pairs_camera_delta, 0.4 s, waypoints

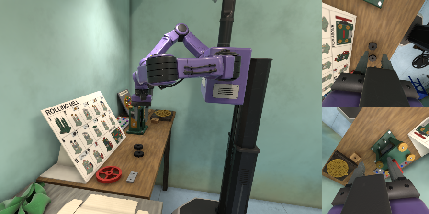R -94 -49 1167, -4 96 26, -69 16 -71, 66. L -99 59 940, -4 97 26, 100 4 0, 40. Base. Camera 452, 4 -97 -25

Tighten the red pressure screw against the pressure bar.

R: position x=-32 y=+8 z=-33 rotation rx=-0.2 ry=-0.3 rz=-0.4 grip=+1 | L: position x=+0 y=+0 z=+0 rotation rx=-0.6 ry=-0.1 rz=+0.5 | base forward=+0 left=+0 turn_left=+0.1
